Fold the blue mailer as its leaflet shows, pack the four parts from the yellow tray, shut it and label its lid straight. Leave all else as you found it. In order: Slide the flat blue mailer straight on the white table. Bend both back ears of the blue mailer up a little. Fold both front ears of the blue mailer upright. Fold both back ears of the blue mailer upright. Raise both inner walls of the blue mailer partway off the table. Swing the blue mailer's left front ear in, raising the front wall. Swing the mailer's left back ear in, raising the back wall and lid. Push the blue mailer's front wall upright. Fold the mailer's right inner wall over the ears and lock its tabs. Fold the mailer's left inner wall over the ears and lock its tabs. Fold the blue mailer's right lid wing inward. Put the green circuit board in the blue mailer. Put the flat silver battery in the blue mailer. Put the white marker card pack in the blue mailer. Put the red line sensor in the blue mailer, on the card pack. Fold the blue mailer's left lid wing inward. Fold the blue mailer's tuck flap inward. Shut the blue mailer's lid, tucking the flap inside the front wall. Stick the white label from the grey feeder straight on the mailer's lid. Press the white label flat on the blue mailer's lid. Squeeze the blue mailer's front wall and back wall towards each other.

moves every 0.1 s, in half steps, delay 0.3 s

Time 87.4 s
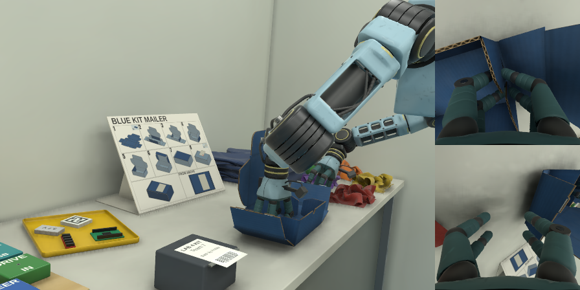C508 R585587600450575457471438427054t519465631i519535632m481535631r481465631e676514596 L539591515500600501428500431000t519496624i519483629m481493626r481508627e537525439

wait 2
R474500490495492503500 L501506496507502512500
R448500478488486507500 L504506495512502522500
R439496460482484511500e435530493 L504506495512502522500
R447492446479488513500
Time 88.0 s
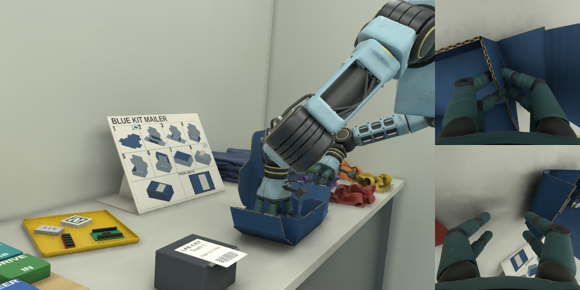C508 R585587600450575457471439427054t519465631i519535632m481535631r481465631e677513596 L539591515499600501428500431000t519496624i519483629m481493626r481508627e537525439

R460488440479492513500 L501506496503500505500
R465488437477494514500
R465488437477494514500
R463488435477494514500
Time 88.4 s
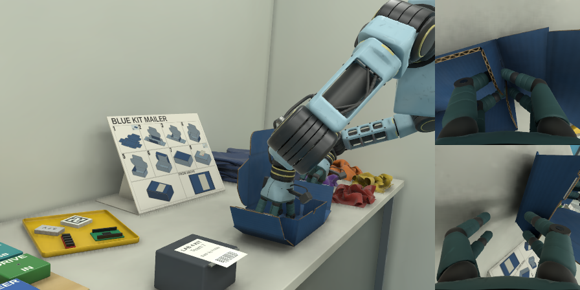C508 R576587594449567446481430432054t519465631i519535632m481535631r481465631e668518595 L539591515489599507427497431000t519496623i519483629m481493626r481508627e538525436

R463486435477494514500
R467488438479494513500i500501500
R473488450493498504500
R480488463507502496500
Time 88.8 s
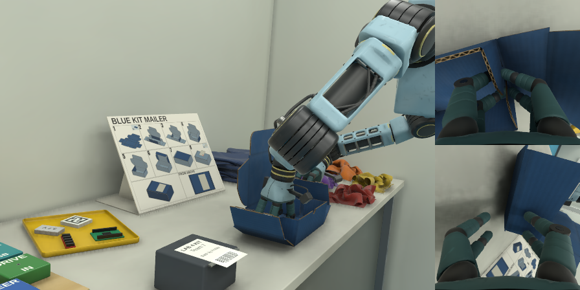C508 R569584583447555435489420441053t519465631i519534631m481535631r481465631e664522592 L539592515489599507428497431000t519496623i519483630m481493626r481508627e538524435

R485488473517506491500
R489488476522506488500
R490490478522506488500e508478521
R489492476524506489500i500501499
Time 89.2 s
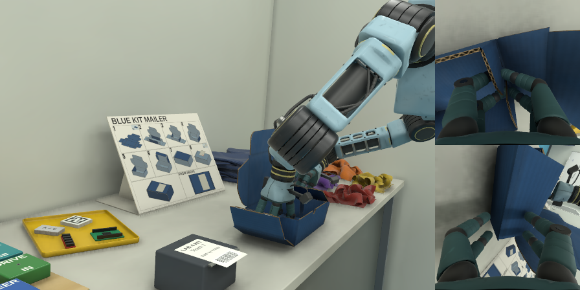C508 R565582575446551433491418444054t519465631i519535631m481535631r481465631e661525590 L539592515489599507427497431000t519496623i519483630m481493626r481508627e538524435

R487494475524506489500
R486494471526506489500
R485498466531508487500
R483500461536510486500r500501500
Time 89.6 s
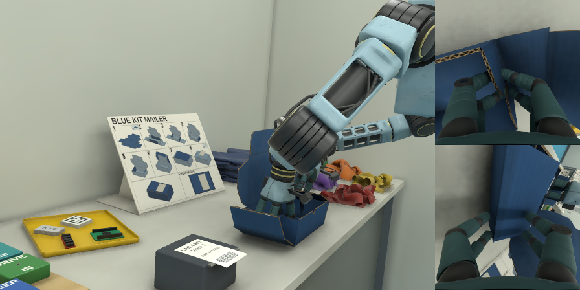C508 R563581571448564443483427434055t519465631i519536631m481535631r481464631e663521593 L539592515489599507428497431000t519496623i519483630m481493626r481508627e538524435

R482504463535512490500i500499501
R483506468533510495500
R490510478527508502500
R493508488523506507500i500498501r500502500
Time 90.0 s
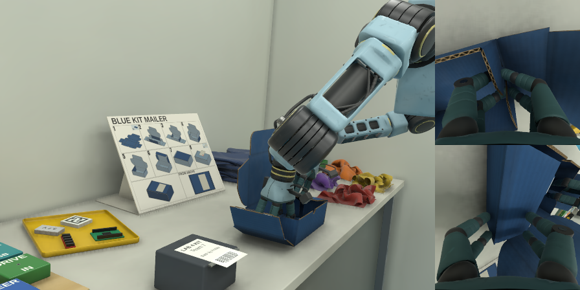C508 R560581566451577458475442423056t519465631i519536630m481535631r481464631e661519595 L539592515489599507428497431000t519496623i519483630m481493626r481508627e538525435

R498506493514504508500
hold
R501502498
Ri500499500
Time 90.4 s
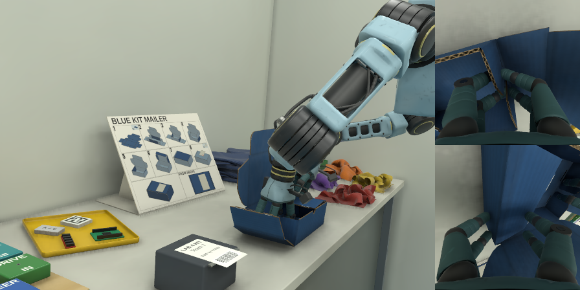C508 R558583563449582473471454416055t519465631i519536631m481535631r481464631e659520594 L539592515489599507428497431000t519496623i519483630m481493626r481508627e538525435

hold
R501502498502500501500m500495500r500501500
R506506495511504505500
R510512495520510510500i500500499m500495500r500500499
R510514495527512514500m500495500r500500499
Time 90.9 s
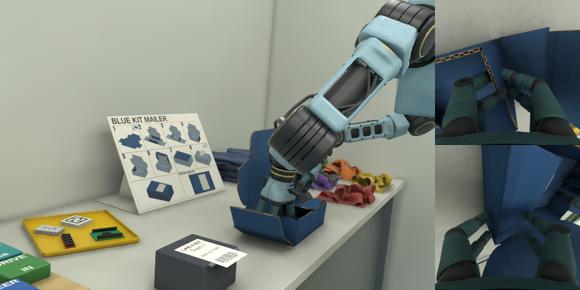C508 R558583563447581475471455415055t519465631i519535632m481535631r481464631e660521594 L539592515489599507428497431000t519496623i519483630m481493626r481508627e538525435

R509514497531514514500m500495500r500499500
R505514497535514515500m500495500r500500501
R504514499536516513500m500495500
R504512501533514516500m500495500
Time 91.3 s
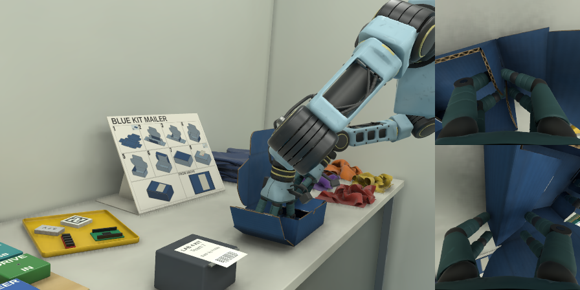C508 R559585563443581484470462413055t519465631i519535631m481530631r481464631e662523592 L539592515489599507428497431000t519496623i519483630m481493626r481508627e538525435

R506510502530514518500i500499501m500495500
R507510504530512519500i500499501m500495500
R507508504528512519500i500499500m500495500
R507506504524512516500i500499500m500495500
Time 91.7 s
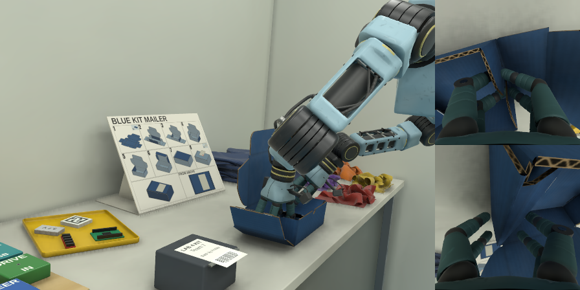C508 R560586563436577504465476409056t519465631i519537630m481524631r481464631e665528585 L539592515489599507428497431000t519496623i519483630m481493626r481508627e538525435

R506504506524514511500i500499500m500495500
R506504506524522503500i500499500m500495500
R506506508525528493500i500499500m500495500
R504506507519524491500t500505500i500492500m500493498r500508499
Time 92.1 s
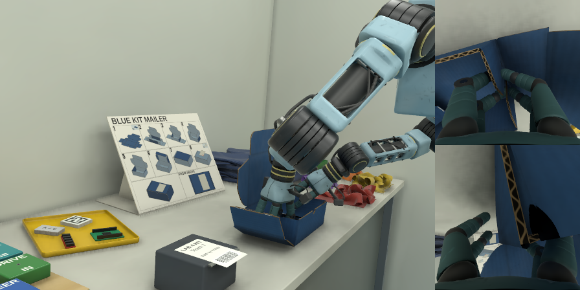C508 R560587564429568520461486409058t519465631i519539631m481518631r481464631e669532579 L539592515489599507428497431000t519496623i519483630m481493626r481508627e538525436

Rt500518497i500472495m500476488r500527493
Rt500528492i500457486m500462476r500541484
Rt500526490i500459482m500464473r500538481
Rt500514494i500481491m500473480r500528486 Lt499489494
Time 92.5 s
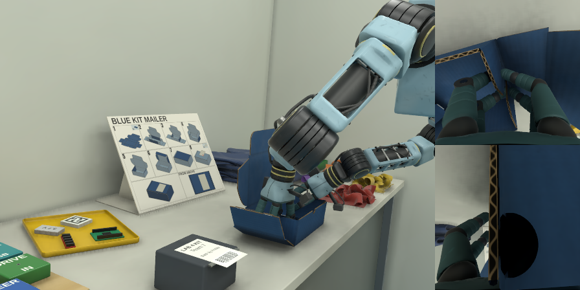C508 R561588565433564537450498413057t519466631i519538631m481516632r481466631e668536572 L539592514489599507428497431000t519496623i519482630m481494626r481508627e538525436

Rt500506498i500495499m500481488r500519492 Lt498486492
Rt500508497i500493498m500479486r500521491 Lt498485491
Ri500491497m500478485r500522490 Lt498484488
Ri500490496m500477484r500523489 Lt499482485i500514496
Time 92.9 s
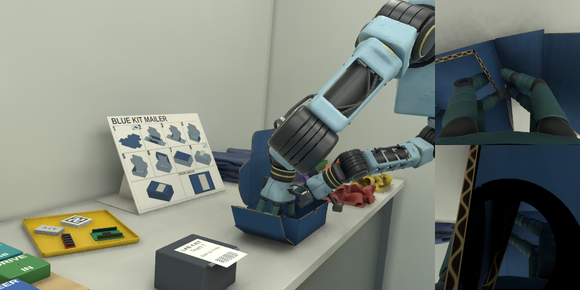C508 R561588566435564540448500415017t519482628i519514627m481504627r481481628e667537571 L539592515489599507428497431000t519495623i519482630m481494626r481508627e538525436

R502500501t500512495i500485494m500474481r500527487
Rt500513495m500473480r500528486
Ri500484493r500529485
Rt500513495m500472479
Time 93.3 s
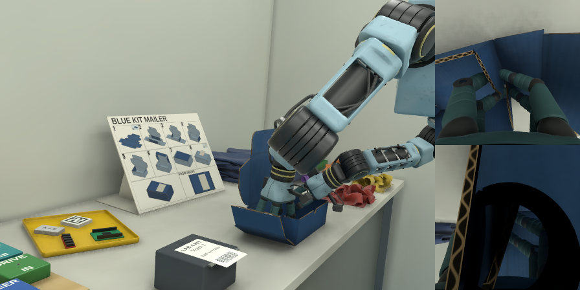C508 R561588566435564540448500415018t519481628i519515627m481504627r481481628e667537571 L539592515489599507428497431000t518493623i519479630m481494626r481508627e538525436

Rt500514494i500483492m500472478r500530484
R502500501i500482492m500471477r500531483
hold
R502502501
R502508501i500483492
R502514501
R502518501
R502520501
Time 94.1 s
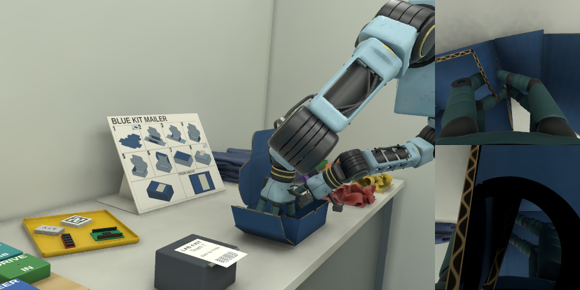C508 R561588566435564540448500415017t519482628i519514627m481504627r481481628e667537571 L539592515489599508428497431000t517490621i519476631m481494626r481508627e538525435

R502522501i500479489m500472479r500529485
R502526501
R501528502
R503528503
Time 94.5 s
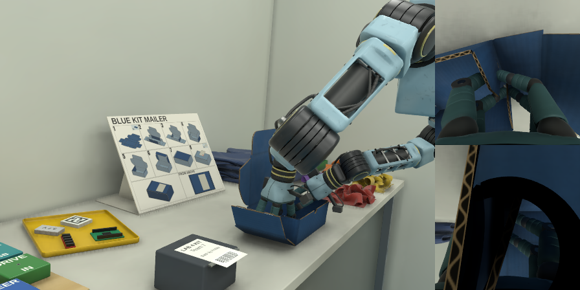C508 R561588566434563540448500415017t518482628i519514627m481504627r481481628e667537571 L539592514489599508428497431000t517490621i519476631m481494626r481508627e538525436

R503528503
hold
hold
R503518503
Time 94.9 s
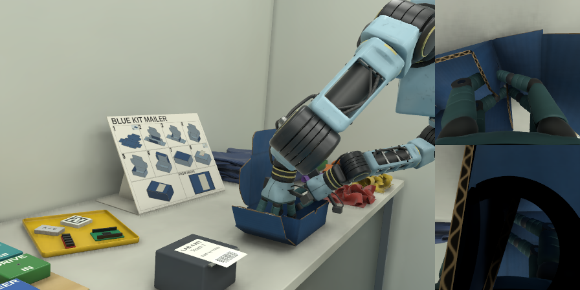C508 R561589566434563541448500415016t518481627i519514626m481504626r481481628e667537570 L539592514489599508428497431000t517490621i519476631m481494626r481508627e538525436

R503510505496500499500
R504504507489500503500
R506498508478500510500
R506498508468500517500
R506498508462500522500e532480526
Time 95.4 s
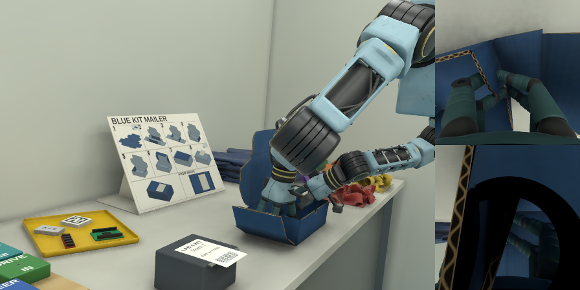C508 R561589566434563540448500415016t518481627i519514626m481504626r481481628e667537570 L539592514489599508428497431000t517490621i519476631m481494626r481508627e538525435

R504498507459500525500t500515494i500482490m500469476r500526486
R503500505459500523500t500516494i500484492m500468475r500524488
R503500503469502518500
R501502502i500488493r500521489
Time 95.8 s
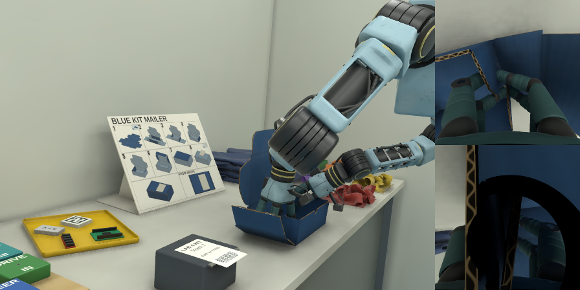C508 R562588566429563531449483416015t518480628i519511626m481507628r481484628e671535573 L539592514489599508428497431000t517489621i519476631m481494626r481508627e538525435

Ri500489494m500465473r500519490
hold
hold
Rt501511497i500498499m500470479r500510496
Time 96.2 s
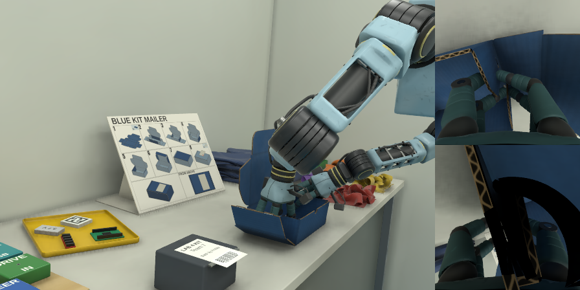C508 R562588567423560520452465419013t517479628i519508625m481510629r481488627e675533576 L539592515489599508428497431000t517489621i519476631m481494626r481508627e538525435

R500502500494502500500t501505499i500507502m500477486r500501500
R498506499493500488500t501501501i500513504m500482490r500494502
R498510499494498471500t501499501m500486492r500490502
R498514499496496459500t501498501i500510502m500489494r500489502
R500518500496496453500t501497501i500508502m499493497r500496501
R502518499496494451500t501497501i500507501m499495498r500498500
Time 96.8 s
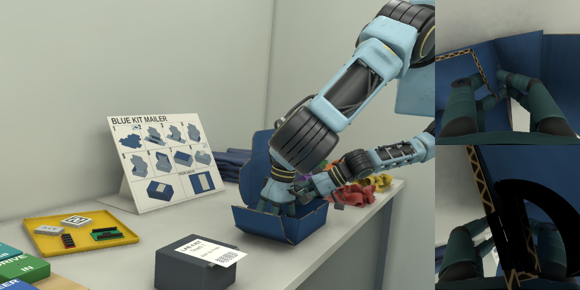C508 R562588567424562519452465419020t518478628i519513627m481510629r481485628e674532577 L539592515489599508428497431000t517489621i519476631m481494626r481508627e538525436

R504514499497492449500t500497501i500506501m499496499r500498500
R505514497499492449500i500505500m500499500r500497500
R503512497499492449500t500498500m500499500
R501512498499494456500i500503500m500499500r500497500
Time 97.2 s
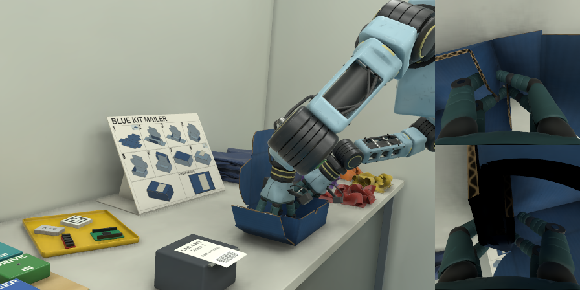C508 R562590566440579516447477418035t519474630i519524630m481508628r481477630e665531582 L539592515489599508428497431000t517489620i519475631m481494626r481508627e538525435

R501506498t500505500i500496500m500492500r500504500
Ri500496500r500504500
Rt500504500
hold
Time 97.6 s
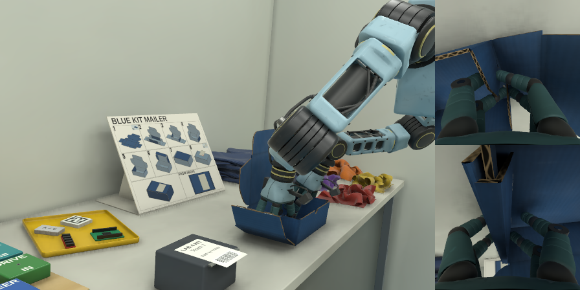C508 R563593566464592514446492416042t519471630i519529630m481510629r481474630e654530583 L539592515489599508427497431000t517489620i519475631m481494626r481508627e538525435

R502500501 L502498501500500500500
hold
hold
Rm500495498
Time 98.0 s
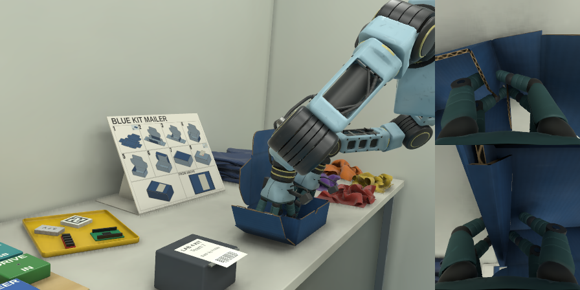C508 R563593565469594513447494416034t519476630i519526630m481508630r481477630e651530583 L539592515489599508427497431000t517489620i519475632m481494626r481508627e538525435

hold
R502502501501500498500
R504508501500496487500
R504510501500496479500
R504510501500496481500
hold
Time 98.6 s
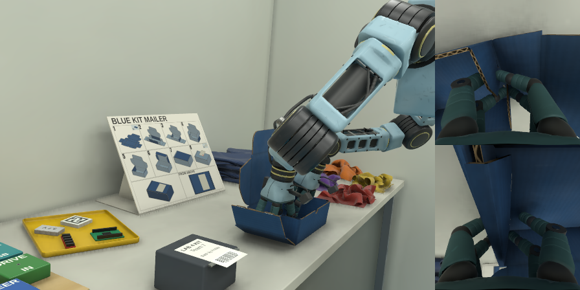C508 R563593565470594513447495416034t519476630i519525630m481507630r481477630e651530583 L539592515489599508428498431000t517489620i519475632m481494626r481508627e538525435

hold
hold
hold
hold
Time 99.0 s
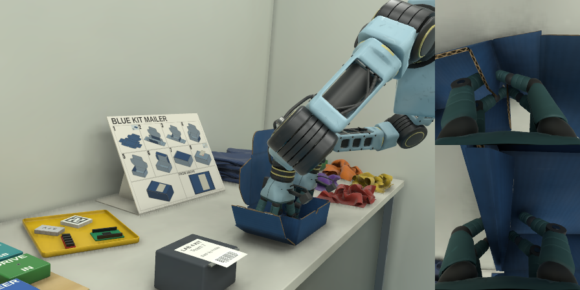C508 R563594565478597513448499414034t519476630i519525630m481508630r481476630e647530582 L539592515490599508428498431000t517489620i519475632m481494626r481508627e538525435

hold
R502500501500500500500 L502500501500500500500
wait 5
R502502501499502498500
hold
hold
hold
Rt500503499i500496499m500491496r500506498
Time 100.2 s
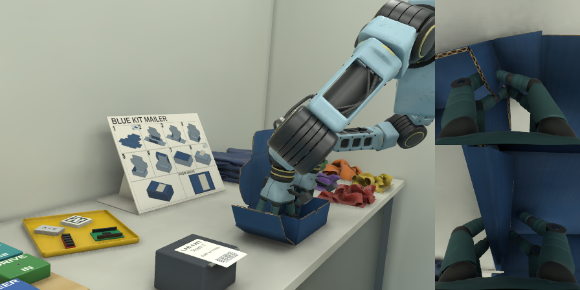C508 R563594565479597512448500414034t519476630i519525630m481508630r481476630e647530582 L539592515490599508428498431000t517489620i519475632m481494626r481508627e538525435

Rt500512496i500482494m500479488r500520493
Rt500522491i500468485m500467476r500534484
Rt500523489i500468482m500463470r500538479
R501500498495500503500t500519491i500481490m500464471
R501496498492500506500t500520491i500482491m500462471r500535479
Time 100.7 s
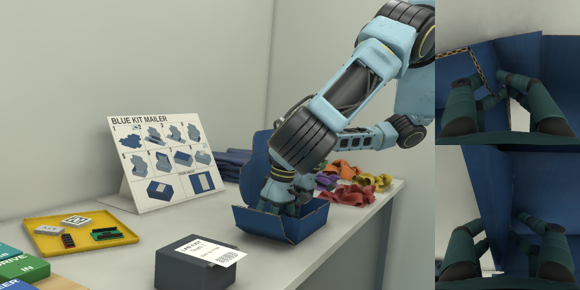C508 R563594565479597512448500415026t519478630i519520629m481507630r481478630e646530582 L539592515490599508428498431000t517489620i519475632m481494626r481508627e538525435

R502496501492500506500i500482490
R502498501i500481489m500461470
R502500501498502501500i500481487m500462468
hold
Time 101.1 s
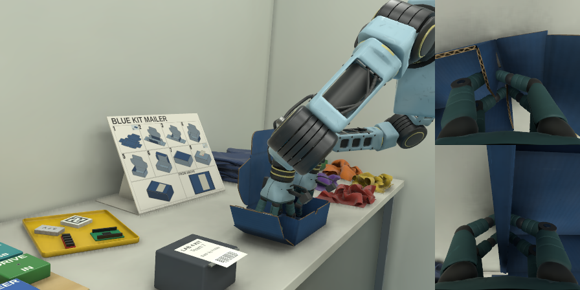C508 R563594565478597511448498414003t519485627i519505624m481503628r481484628e647530582 L539592515490599508428498431000t517488620i519475632m481494626r481508627e538524435

hold
R501504498508502494500
R501506498518502489500
R501508498524502484500
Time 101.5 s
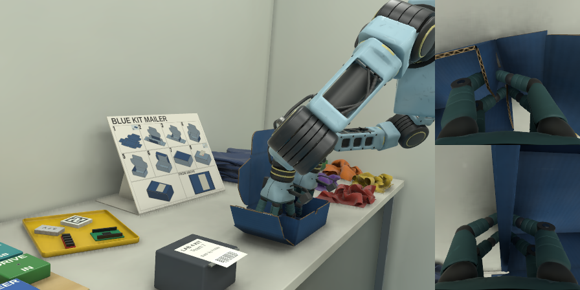C508 R563594565477597509449495414004t519485628i519505624m481503630r481484629e648529583 L539592515490599508428498431000t517488620i519475632m481494626r481508627e538525435

R499510498526502483500
R501514498524502484500i500481487r500537476
R501514498521502486500
R502514501
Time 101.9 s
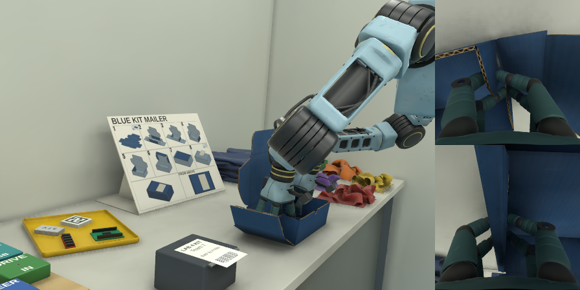C508 R563594565482597518448507415003t519485628i519504624m481502629r481483629e645530581 L539592515490599508428498431000t517488620i519475632m481494626r481508627e538525435

R502512501506500494500i500483489m500464470
hold
hold
hold
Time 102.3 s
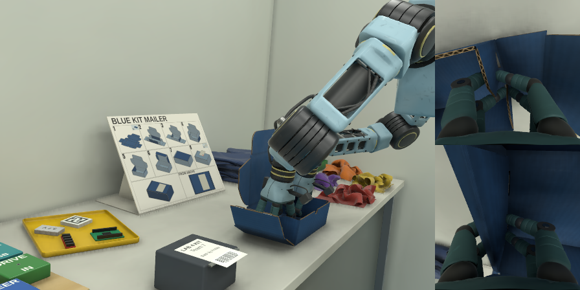C508 R563595565489595530449520416002t519485628i519503623m481501628r481482630e639530578 L539592515490599508428498431000t517488620i519475632m481494626r481508627e538525435

R506508502502500513500t500517493i500488493m500469476r500534480
R506504502506498527500t500514495i500492497m500472481r500530484
R508500502509498538500t500512496i500495498m500474483r500528486
R508494502510496543500t500511496i500497499m500476484r500526487
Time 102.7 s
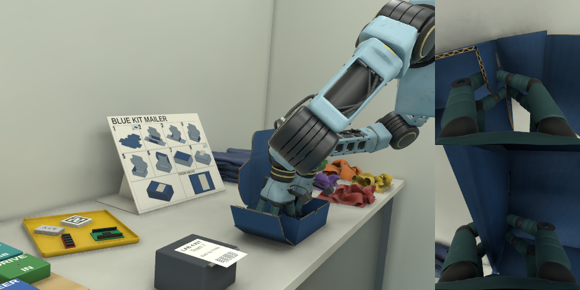C508 R563595565489595530449521416002t519485628i519503623m481500628r481482630e638530578 L539592515490599508428498431000t517488620i519475632m481494626r481508627e538525435

R508490500509496545500t500509497i500497500m500476485r500524488
R508488500511496547500t499508498i500497500m500476485r500523489
R507486498511496547500t499507498i500498500m500476485
R506486500513496548500m500475483r500522489 L501502498
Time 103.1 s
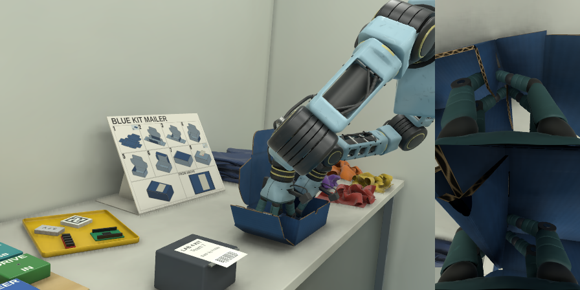C508 R563594565470589534447514416004t519485628i519505623m481502630r481483630e646531580 L539591515490599508428499431000t517488620i519475632m481494626r481508627e538525435

R504486499513496546500t500506498i500498500r500521489
R504488499512496543500m500476484r500520490
R502494499509496532500t500506499i500499501r500519491
R502502501
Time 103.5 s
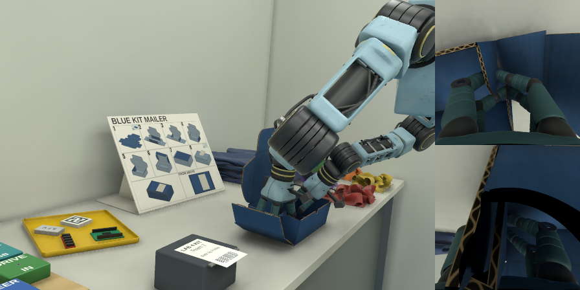C508 R564592565448576538447505416004t518485629i519505623m481503631r481484630e656531582 L539591515490599509428499431000t517488620i519475632m481494626r481508627e538524435

R500510500m500474483
R499514502
hold
hold
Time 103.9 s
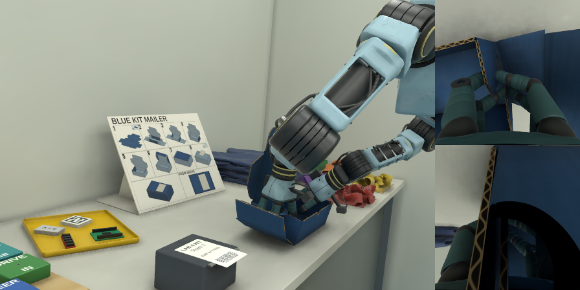C508 R564590565437567539447501415005t519484629i519505624m481503631r481483630e661531581 L540590515489599509428498431000t517488620i519475632m481493626r481507626e538524435

Rt500509496i500500501m500478486r500518492
hold
hold
R501504502t500505499m500488494r500509497
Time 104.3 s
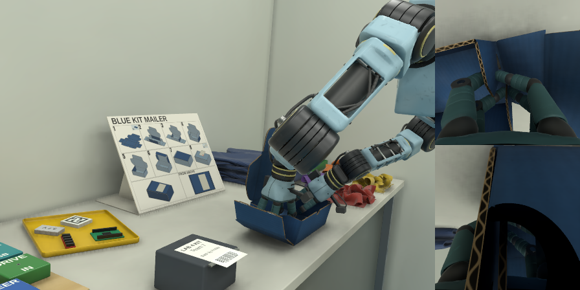C508 R564591565439569538447501415005t519484629i519505624m481503631r481483630e660531581 L540591515490599509428499431000t517488619i519475632m481493626r481507626e538524435

R501498502t500500501i500501500m500499500r500501500
R499494504t500498500i500502500m500502500r500498500
R496494505t500496500i500504500m500504499r500496499
R494494505m500503499
R497498503r500498500
R498498501t500501500i500504502m500508500r500501500
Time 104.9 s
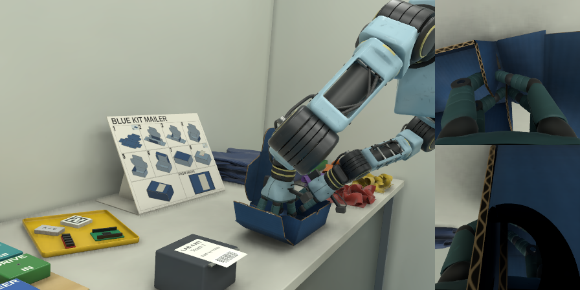C508 R564591565438568539447500415008t519482630i519506624m481505632r481481631e661531581 L539591515490599509428499431000t517488619i519475632m481493626r481507626e538524435

Rt500501501i500507505m500514500r500501501
Rt500500501i500509505r500500501
Rt500499501i500508504
Ri500506503
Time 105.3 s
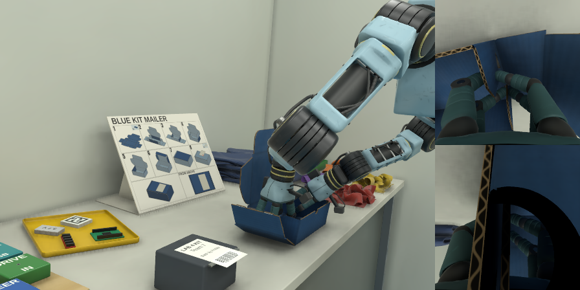C508 R563590566436565540448500415014t519480630i519510625m481509631r481479630e661531581 L539591515490599508428499431000t517488620i519475632m481493626r481508627e538525435

R502500501t500504500i500499502m500495500r500505500
Rm500495500
Rt500504500i500496500m500495500r500505500
Rt500504500i500495500m500495500r500502500
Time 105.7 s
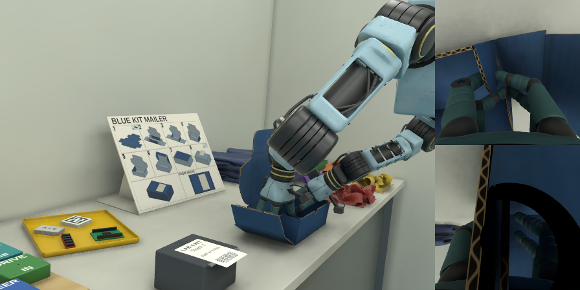C508 R562590566435565540448500415024t519479631i519519630m481521631r481479631e661531581 L539592515490599508428499431000t517488620i519475632m481493626r481508627e538524435

Rt500499500i500495500m500495500r500500499
Ri500495500m500495500
Ri500495500m500495500
R500504500i500495500m500495500
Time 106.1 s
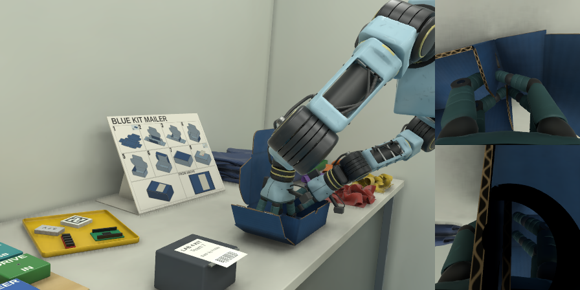C508 R562590566435565540448500415016t519484631i519516631m481515631r481483631e661531581 L539591515490599508428499431000t517488620i519475632m481493626r481508627e538524435

R500506500i500495500m500495500r500499500
R501508498i500495500m500495500
R502510499t500503499i500496498m500495498r500504499
R502512501t500509497i500487493m500487493r500514495
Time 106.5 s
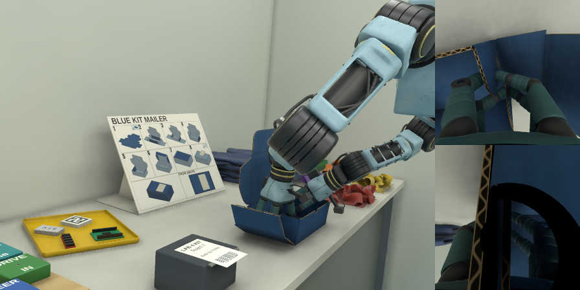C508 R562590566435565540448500415012t519482631i519510631m481509631r481482631e661531581 L539592515490599508428499431000t517488620i519475632m481493626r481508627e538524435

R502512501501500502500t500515494i500479487m500480487r500523490
R502512501t500516493i500479487m500479486r500524489
Rt500515494m500480487
Rm500480487
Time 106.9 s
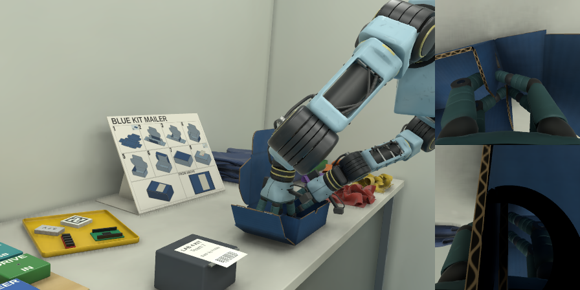C508 R562591566436566539448500415006t519483630i519505630m481504630r481483630e661531581 L539592515490599508428499431000t517488620i519475632m481493626r481508627e538524435

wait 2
Lt500494495i500511498m500506497r500493497
Lt500499500i500499500m500499500r500499500
Lt500502500i500498500m500498500r500502500
Lt500504500i500497499m500496500r500504500
Lt500519505i500491500m500488502r500513502
Lt501540509i500480499m500474504r500526503
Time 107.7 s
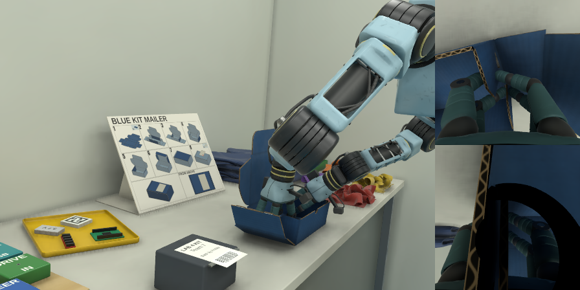C508 R562591566436566539448500415004t519485630i519504630m481504630r481484630e660531581 L539592515490599508428498431000t517488620i519472632m481492627r481508627e538525435

Lt501534509i500486500m500479504r500521503
Lt501524505i500496499m500486502
Lt501515502i500505499m500494501
Lt501512501i500508499m500496500r500503500
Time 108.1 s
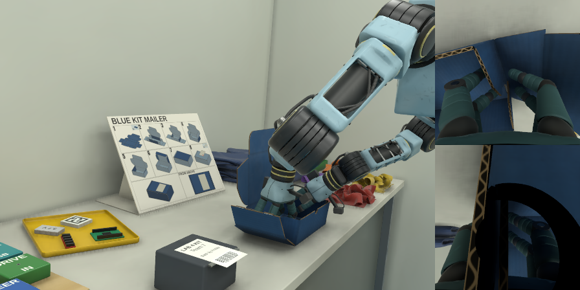C508 R562591566436566539448500415004t519485630i519504630m481504630r481484630e660532581 L539592515490599508428498431040t518516628i519460632m481476630r481525630e538525435

Lt500509500i500506500
hold
L500496500t500503500
L500492500t500501500
